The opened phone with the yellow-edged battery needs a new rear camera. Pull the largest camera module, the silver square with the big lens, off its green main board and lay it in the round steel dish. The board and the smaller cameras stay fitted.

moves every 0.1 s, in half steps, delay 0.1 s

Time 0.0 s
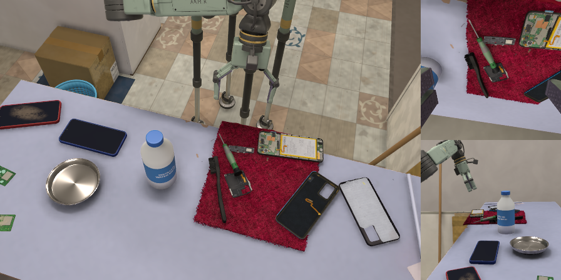C555 R520680408491593464599506491120e444647460

hold
R502500499498504497500
R503500498497510492495
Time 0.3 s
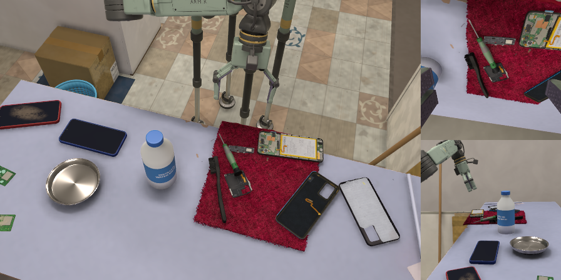C555 R520680408491593464599506491120e444647460

R505500497494522487500
R510500496492532479493
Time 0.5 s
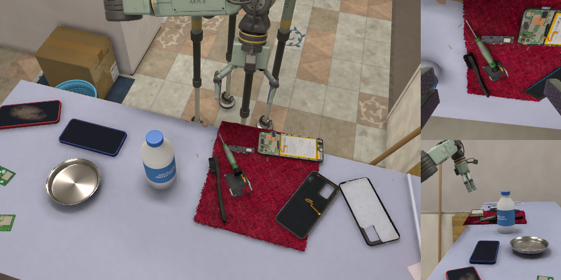C555 R520679407493593463599502485115e443648460

R511500495490538473500
R510500494490542469493e485504510
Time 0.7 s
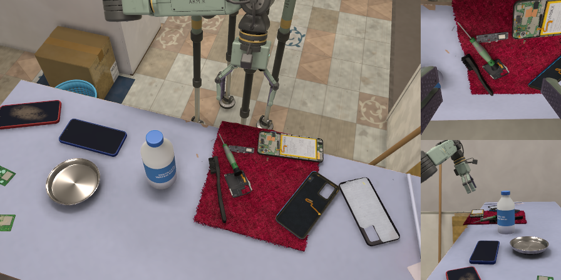C555 R521679407496592461596493473110e443648460

R511502495490542469500
R513500494491542468494
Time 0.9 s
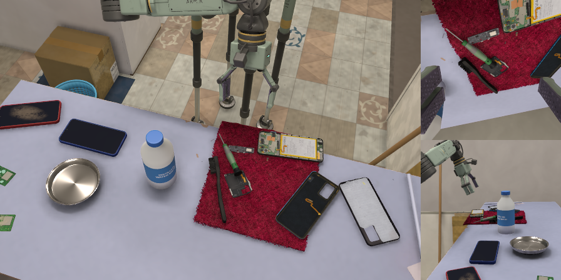C555 R523680406500591458589481458105e441649461

R513502494493542467500e491526494
R513502494495544465494e492540484
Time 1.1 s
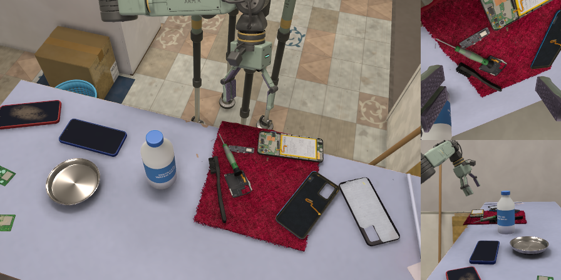C555 R524680406504589454578469446102e440649462

R513502494496544467500e493536485
R513502494498542466494e494522494
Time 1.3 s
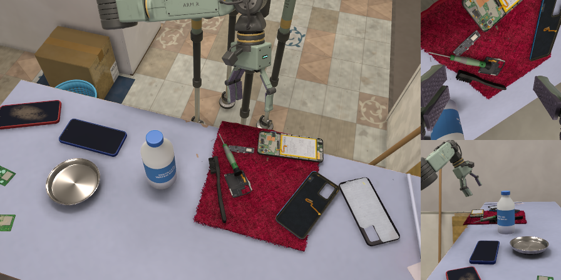C555 R525680405507587452564459435096e439654460

R513502494499542465500e493514500
R511504495500542467494
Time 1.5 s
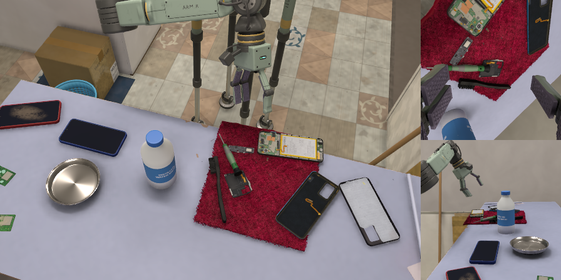C555 R527680405511586450547451426092e438656460

R511504495502542466500
R513504494504544465494
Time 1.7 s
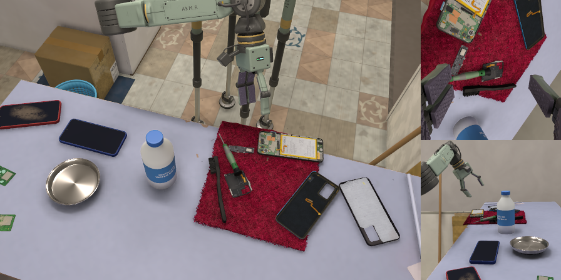C555 R528681404513584448528446420087e438657460

R511504495506542468500
R514504496506544468495
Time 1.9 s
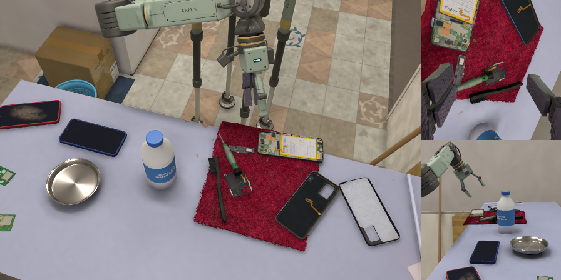C555 R529681403515583447508445417083e437659459

R511504495507544470500e504502495
R511506495509544469495e505500497
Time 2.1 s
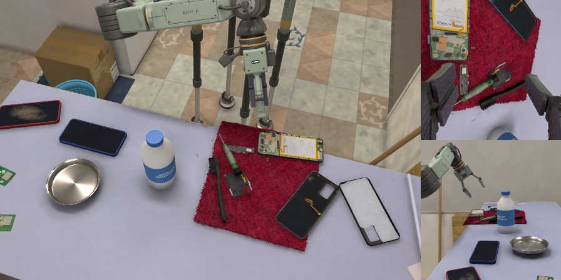C555 R531681403516583446487447416079e438660458

R511506495509544469500
R511506495510544470494
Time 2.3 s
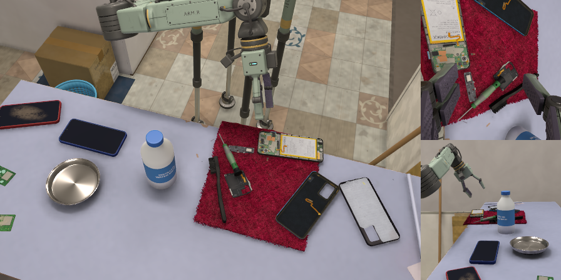C555 R532682402517582446467453418075e438660458

R511504495510544470500
R511506495511544469494
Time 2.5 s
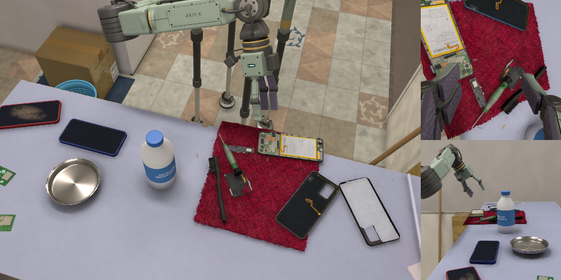C555 R533683402517582446449460423070e439661457

R510508494511544469500
R510508494510544470495e506504494
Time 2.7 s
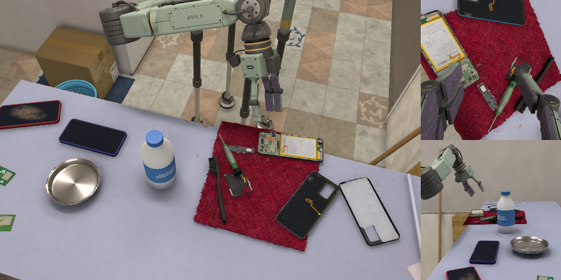C555 R534683401518583446433470432065e440662456

R510506496510544470500e506504494
R511506498510544470495e507504493
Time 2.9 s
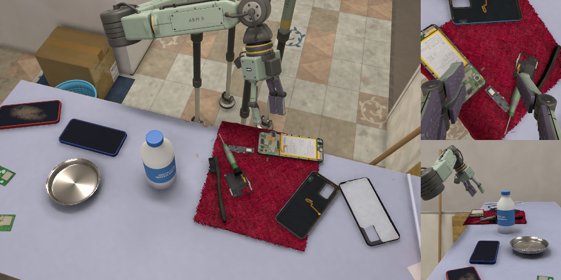C555 R535684400518582446420480443062e441662455

R511508495511544469500e509506492
R508510495511544469494
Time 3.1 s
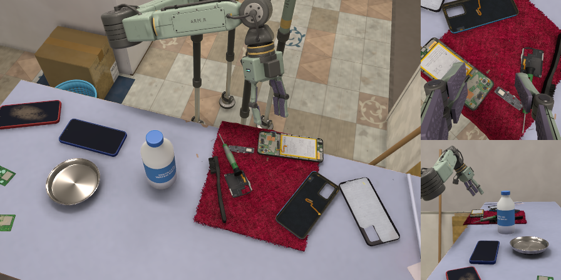C555 R536685400519582446410492457057e442663454

R510508496511544469500
R510508496510544470495
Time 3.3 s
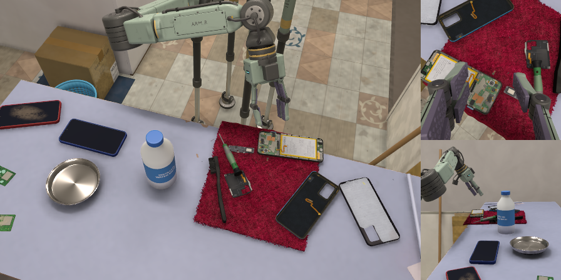C555 R537686400519582447404505472052e442664453

R510510496510544470500
R508510497511544472495
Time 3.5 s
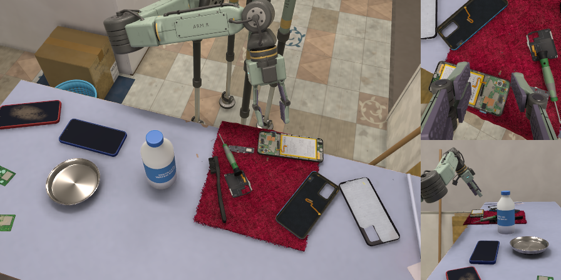C555 R539687399520582446402516489049e443665452

R508510497512544471500e506508494
R510510496511544469495
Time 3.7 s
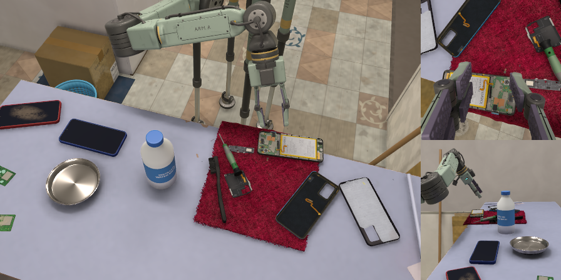C555 R539688399520582447404527506044e444667451

R508510497511544469500
R507512496512544471500
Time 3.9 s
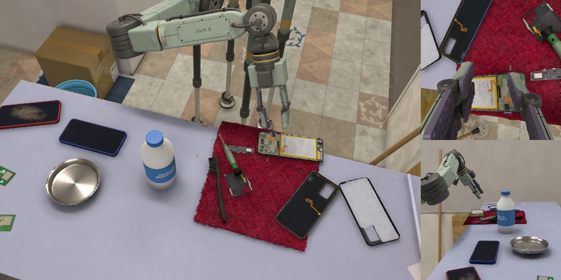C555 R540689398520582447410537523040e445668451

R507512496513546473500
R508512497513546473500e509508492
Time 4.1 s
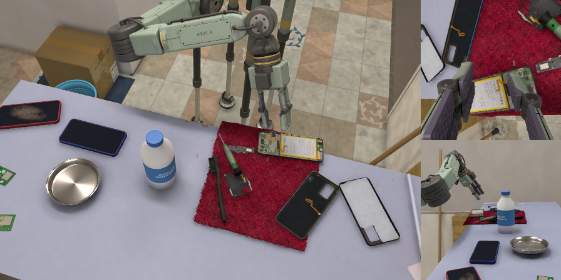C555 R541690398520582447419545539040e445670450

R506512498516546473500e512504493
R506512498520544476500
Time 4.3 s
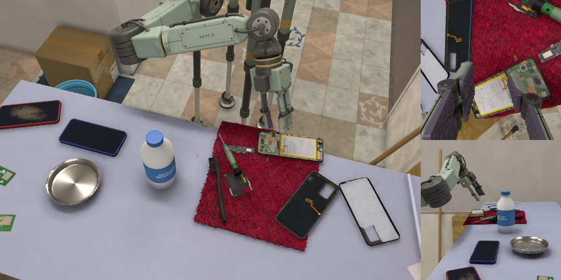C555 R542691398520583448433550554040e447671449

R506512498522544479500
R503512498522544482500
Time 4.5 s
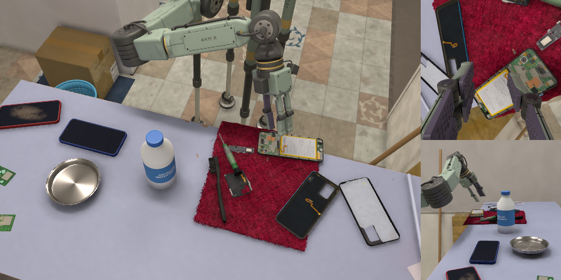C555 R542693398519585452447550568040e448672448

R504512500524546485500
R504512500526546486500
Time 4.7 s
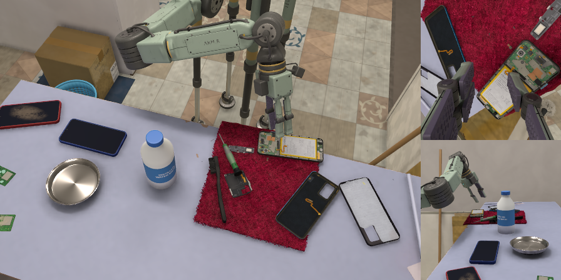C555 R543694397517588456463547580040e450673446

R504512500526546488500e526496488
R503512501527548490500e529490489
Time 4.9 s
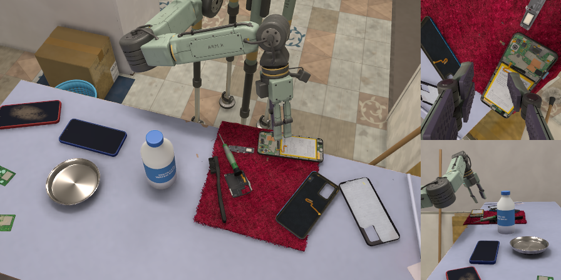C555 R543695397514591462480540590040e453673444

R503510501525544494500e522484493
R503510501519536497500e516472499
